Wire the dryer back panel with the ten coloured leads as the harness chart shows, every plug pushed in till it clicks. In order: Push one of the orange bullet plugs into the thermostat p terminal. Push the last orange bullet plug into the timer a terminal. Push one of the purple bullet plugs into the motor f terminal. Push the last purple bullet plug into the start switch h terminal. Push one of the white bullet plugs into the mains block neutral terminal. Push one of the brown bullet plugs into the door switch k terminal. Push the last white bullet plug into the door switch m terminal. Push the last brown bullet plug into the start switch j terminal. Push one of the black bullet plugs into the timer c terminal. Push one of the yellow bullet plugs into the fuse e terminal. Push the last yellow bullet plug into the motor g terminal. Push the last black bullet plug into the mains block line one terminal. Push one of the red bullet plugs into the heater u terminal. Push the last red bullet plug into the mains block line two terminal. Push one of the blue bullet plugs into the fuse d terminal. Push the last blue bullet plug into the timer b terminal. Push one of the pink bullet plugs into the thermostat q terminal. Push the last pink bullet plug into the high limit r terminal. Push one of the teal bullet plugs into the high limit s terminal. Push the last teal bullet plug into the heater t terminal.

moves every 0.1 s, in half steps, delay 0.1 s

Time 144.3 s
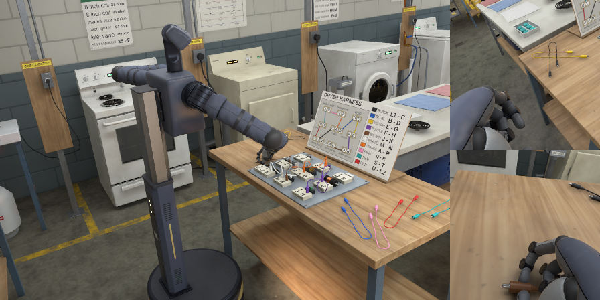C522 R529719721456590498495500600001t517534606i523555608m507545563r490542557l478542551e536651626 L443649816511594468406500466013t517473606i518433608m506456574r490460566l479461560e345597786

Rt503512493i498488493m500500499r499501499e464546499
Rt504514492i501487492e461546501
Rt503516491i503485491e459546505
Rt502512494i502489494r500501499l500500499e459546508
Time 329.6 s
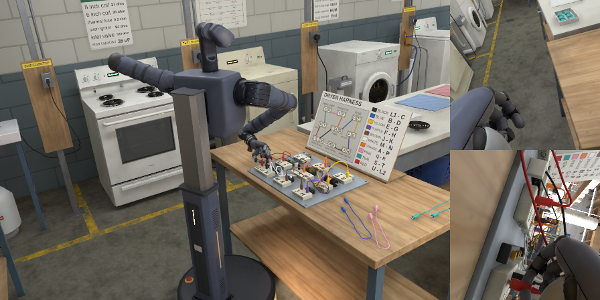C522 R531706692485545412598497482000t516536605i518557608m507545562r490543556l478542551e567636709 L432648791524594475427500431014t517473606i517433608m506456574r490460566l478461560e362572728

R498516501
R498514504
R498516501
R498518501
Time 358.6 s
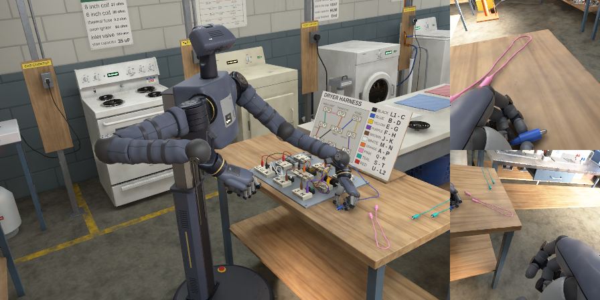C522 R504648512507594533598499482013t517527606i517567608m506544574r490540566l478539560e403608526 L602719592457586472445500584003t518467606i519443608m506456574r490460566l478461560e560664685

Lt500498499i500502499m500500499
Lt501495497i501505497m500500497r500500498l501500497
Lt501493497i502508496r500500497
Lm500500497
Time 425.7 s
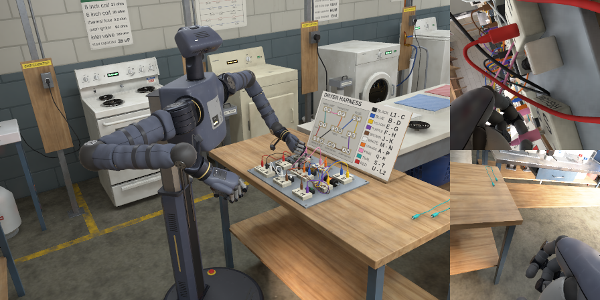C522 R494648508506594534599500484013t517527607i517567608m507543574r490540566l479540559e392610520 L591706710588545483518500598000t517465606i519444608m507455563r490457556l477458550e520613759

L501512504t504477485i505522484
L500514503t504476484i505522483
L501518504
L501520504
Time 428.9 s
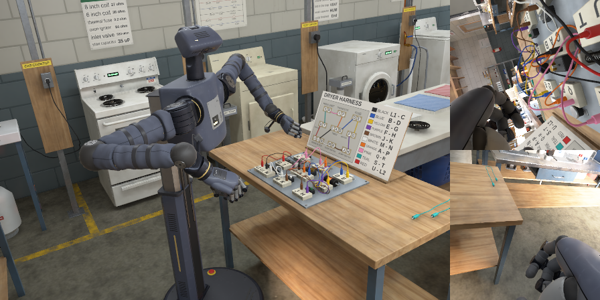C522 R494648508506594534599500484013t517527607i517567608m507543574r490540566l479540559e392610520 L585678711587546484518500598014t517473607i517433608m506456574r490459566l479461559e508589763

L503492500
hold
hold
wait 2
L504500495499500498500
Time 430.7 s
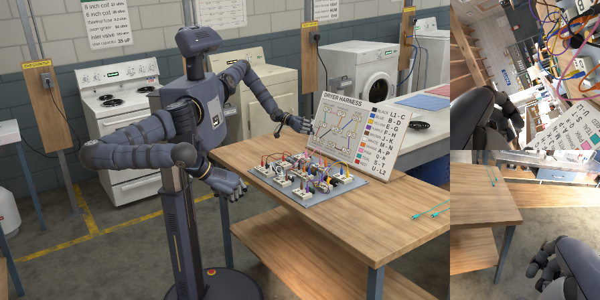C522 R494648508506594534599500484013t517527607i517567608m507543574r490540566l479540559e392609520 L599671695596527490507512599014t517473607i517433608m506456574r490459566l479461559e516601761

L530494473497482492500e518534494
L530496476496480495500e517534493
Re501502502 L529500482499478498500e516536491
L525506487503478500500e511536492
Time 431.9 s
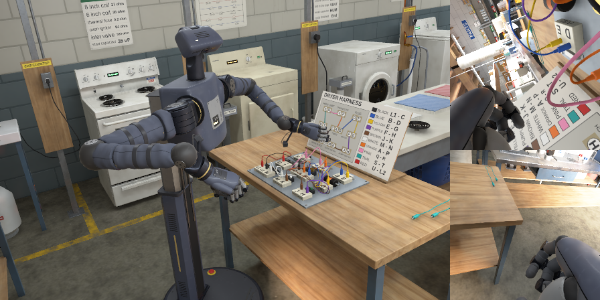C522 R494648508506594534599500484013t517527607i517567608m507543574r490540566l479540559e392610520 L611679688588536531467498595014t517473607i517433608m506456574r490459566l479461559e520626756

L488528497509500523500e486532495
L485526496509502523500e484534494
L485524496509506523500e481534494
L483520497508510521500e479530495
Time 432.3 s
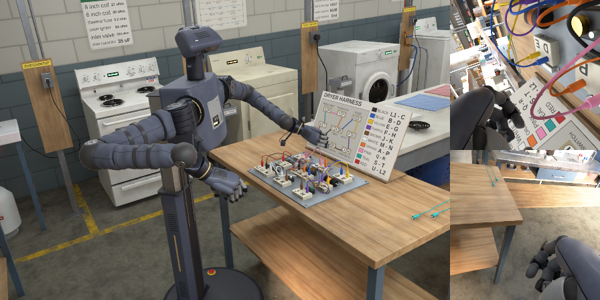C522 R494648508506594534599500484013t517527607i517567608m507543574r490540566l479540559e392609520 L608685687581548534469486594014t517473607i517433608m506456574r490459566l479461559e517634755

L482516496504512519500e478528496
L482510496503514518500e478526496
L483504497501516514500e475524496
L483502497498518511500e473522497
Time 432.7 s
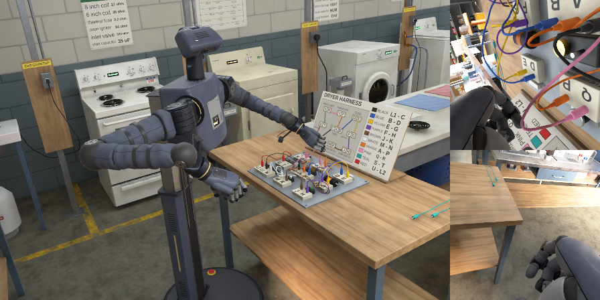C522 R494648508506594534599500484013t517527607i517567608m507543574r490540566l479540559e392610520 L604688686576558528481479596014t517473607i517433608m506456574r490459566l479461559e512640754

L483498497497520510500e473520497
L485492496495520506500e472520498
L486486498492518503500e472518498
L487482499490518500500e472514498
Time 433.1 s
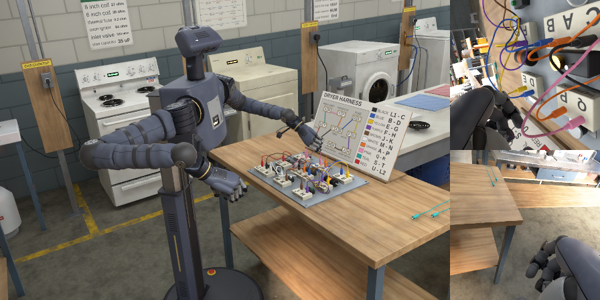C522 R494648508506594534599500484013t517527607i517567608m507543574r490540566l479540559e392610520 L600688685576564514496482598014t517473607i517433608m506456574r490459566l479461559e505644754

L490480500490516497500e472514498
L492478503491514494500e473514497
L494474505490514493500e473510497
L495474506489512491500e474508499
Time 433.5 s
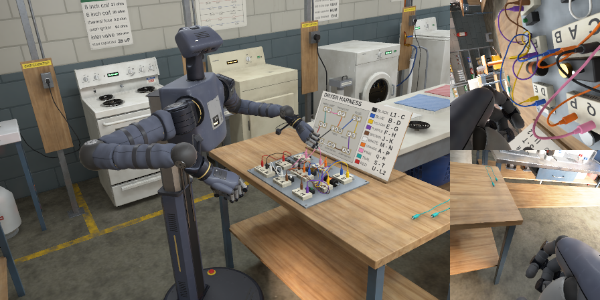C522 R494648508506594534599500484013t517527607i517567608m507543574r490540566l479540559e392610520 L598683685579562500508489599014t517473607i517433608m506456574r490459566l479461559e499646753

L496474508490510490500e474508499
L497474510492508489500e477506499
L498474511492508489500e480504500
L498476511493506490500e482504498
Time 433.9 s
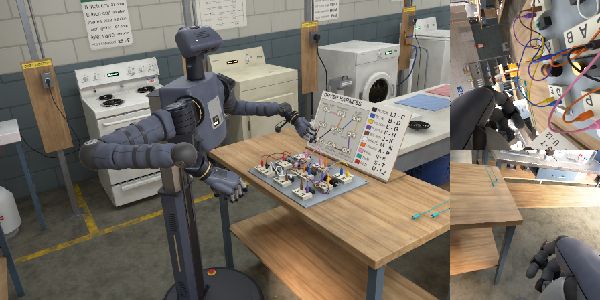C522 R494648508506594534599500484013t517527607i517567608m507543574r490540566l479540559e392610520 L597677686583555490515496599014t517473607i517433608m506456574r490459566l479461559e494648753

L500476510493504490500e483504497
L499480508496504491500e484502499
L499484508497502492500e487502499
L500486507495502494500e490502500
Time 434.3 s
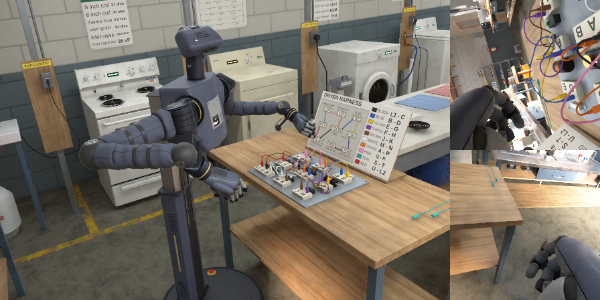C522 R494648508506594534599500484013t517527607i517567608m507543574r490540566l479540559e392609520 L597672688586549485518499598014t517473607i517433608m506456574r490459566l479461559e491648753

L501490504496502495500e493502500
L500494503e496500501
Le498500501
hold
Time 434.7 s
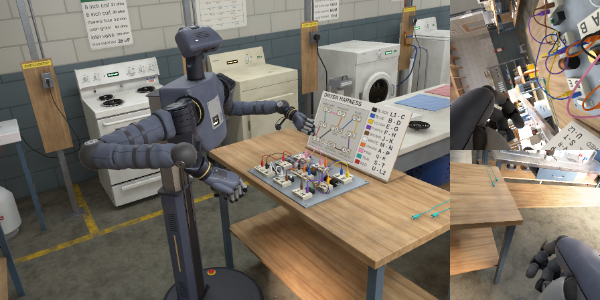C522 R494648508506594534599500484013t517527607i517567608m507543574r490540566l479540559e392610520 L597669689587546483519500598014t517473607i517433608m506456574r490459566l479461559e490648753

hold
hold
L494494505502492506500
L487488509502484516500
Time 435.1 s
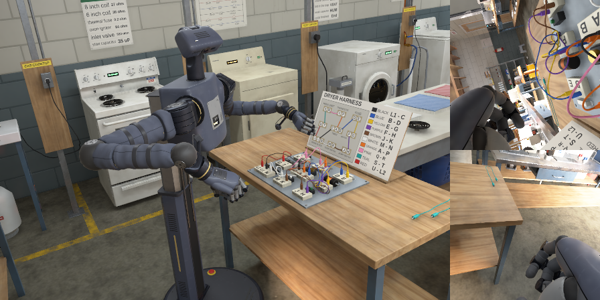C522 R494648508506594534599500484013t517527607i517567608m507543574r490540566l479540559e392610520 L597669690587548485517500599014t517473607i517433608m506456574r490459566l479461559e490647754

L479482512503476528500
L475478513503470535500
L473476514501468539500
L476476518496466540500
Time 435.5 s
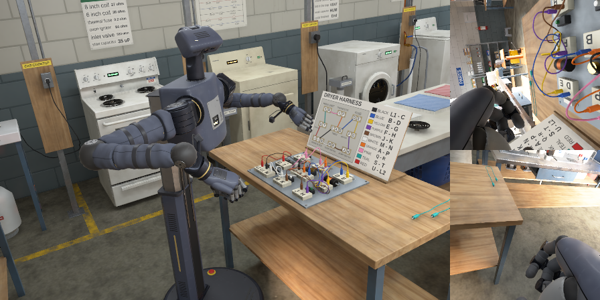C522 R494648508506594534599500484013t517527607i517567608m507543574r490540566l479540559e392610520 L591665693574567503496500600014t517473607i517433608m506456574r490459566l479461559e491638759

L476476518494464539500
L474476519494466539500
L474478519491466539500
L474478519488466538500
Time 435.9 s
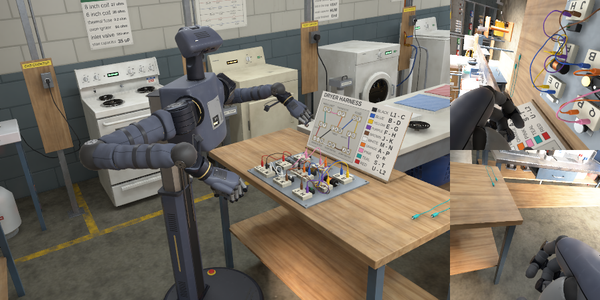C522 R494648508506594534599500484013t517527607i517567608m507543574r490540566l479540559e392610520 L584661698549586515470501595014t517473607i517433608m506456574r490459566l479461559e494635760

L475478520487466537500
L476478522483466534500
L476478522480468534500
L475478523480468534500
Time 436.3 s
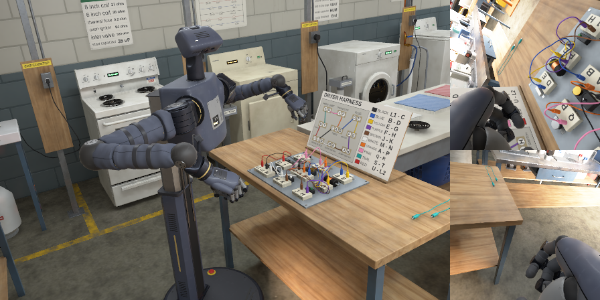C522 R494648508506594534599500484013t517527607i517567608m507543574r490540566l479540559e392610520 L578657702521597512447501585014t517473607i517433608m506456574r490459566l479461559e495634760

L475480523479466532500
L475482523475466530500
L474482526474468529500
L474480526473468527500e476514495
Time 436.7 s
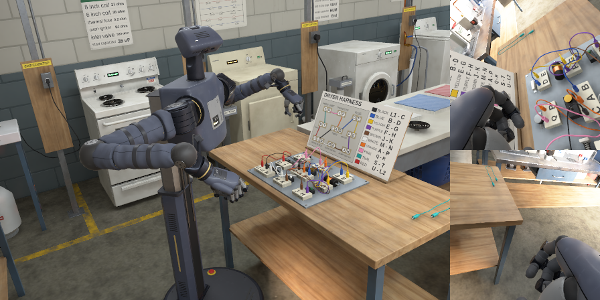C522 R494648508506594534599500484013t517527607i517567608m507543574r490540566l479540559e392610520 L572653706499600498429501571014t517473607i517433608m506456574r490459566l479461559e493636759

L475482523473470524500e474514494
L476486522475472520500e473518493
L481488518479478515500
L487492512484484509500
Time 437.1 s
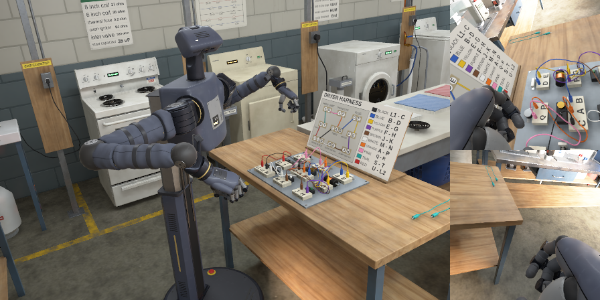C522 R494648508506594534599500484013t517527607i517567608m507543574r490540566l479540559e392610520 L566649711485595474414501552014t517473607i517433608m506456574r490459566l479461559e486641757

L492496506492492506500
hold
L501500502500500500500
hold
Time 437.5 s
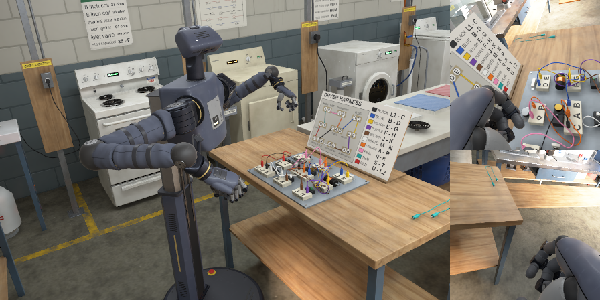C522 R494648508506594534599500484013t517527607i517567608m507543574r490540566l479540559e392610520 L565648712484594470413501548014t517473607i517433608m506456574r490459566l479461559e485642757

L500500500
B506500497
B517500493
B528500489
B539499485
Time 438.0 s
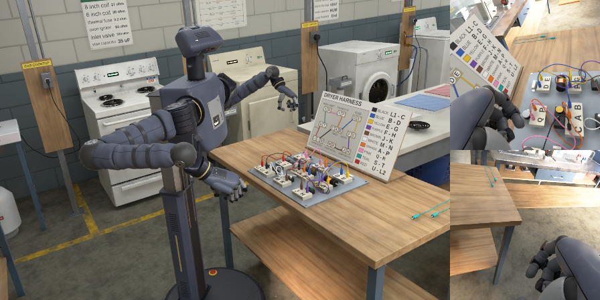C522 R495648507507594534598499483013t517527607i517567608m507543574r490540566l479540559e397610519 L569648709484594470413501550014t517473607i517433608m506456574r490459566l479461559e493642754

B548499481
B555499479
L503500498 B561499477
R499500498 B564498475
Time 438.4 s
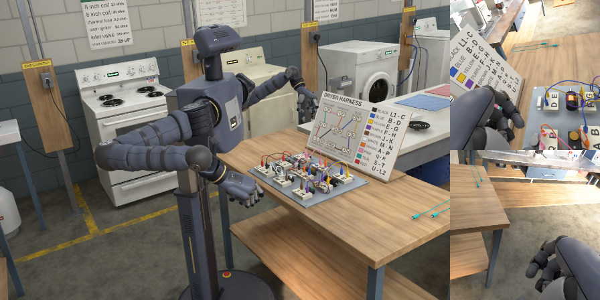C522 R509648496508594534597500477013t517527607i517567608m507543574r490540566l479540559e411610514 L594648694482594471416501555014t517473607i517433608m506456574r490459566l479461559e523642743

B565498474
B564499476
B560499478
B554499479
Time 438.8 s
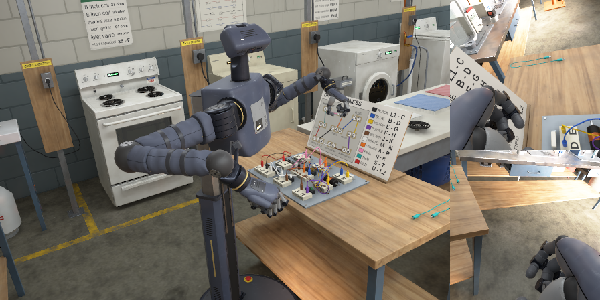C522 R525648482510594533595500470013t517527607i517567608m507543574r490540566l479540559e428610508 L625648672480594473421500561014t517473607i517433608m506456574r490459566l479461559e557642727

B547499481
B538499486
B527500490
B516500495
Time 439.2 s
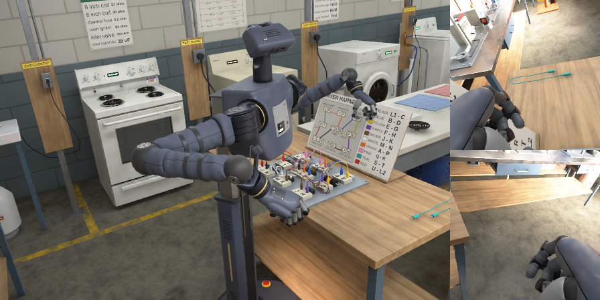C522 R535649471512594532593500465013t517527607i517567608m507543574r490540566l479540559e438610503 L645648656478594474424500565014t517473607i517433608m506456574r490459566l479461559e577641716

B505500501
L492498506 B500500515
B499500534
R504500502 B500500549
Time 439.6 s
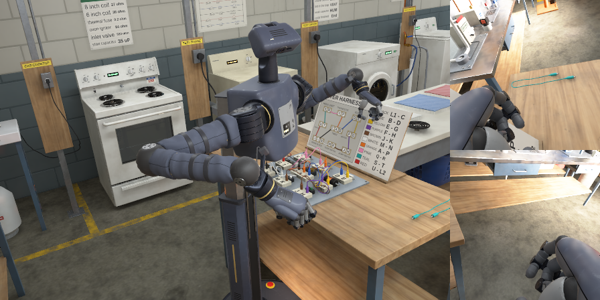C522 R538648470512594533594500466013t517527607i517567608m507543574r490540566l479540559e441610501 L646648657479594474423500564014t517473607i517433608m506456574r490459566l479461559e577642716

L503502500 B500500554
B500500550
L500500500 B500500537
B500500518
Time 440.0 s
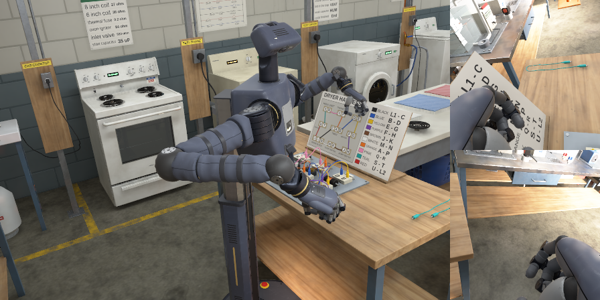C522 R561649475506594534598500482013t517527607i517567608m507543574r490540566l479540559e460610488 L636648677483594470414500550014t517473607i517433608m506456574r490459566l479461559e556642724

R494498499 L499498498
R496500498
hold
hold
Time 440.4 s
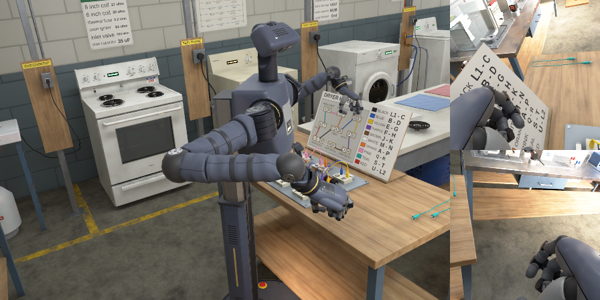C522 R562648475506594534599500484013t517527607i517567608m507543574r490540566l479540559e461610488 L634648678484594470413501549014t517473607i517433608m506456574r490459566l479461559e555642724

hold
hold
hold
hold
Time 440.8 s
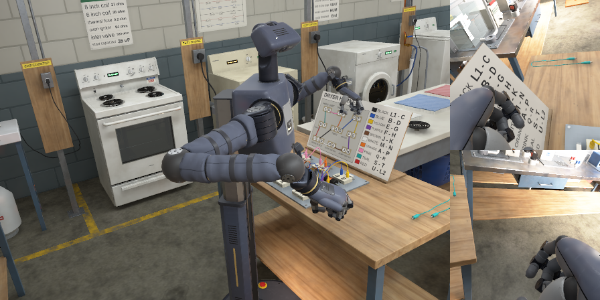C522 R562648476506594534599500483013t517527607i517567608m507543574r490540566l479540559e461610488 L634648678484594470413501549014t517473607i517433608m506456574r490459566l479461559e555642724

hold
Le507516493
Le514528485
Le516530484
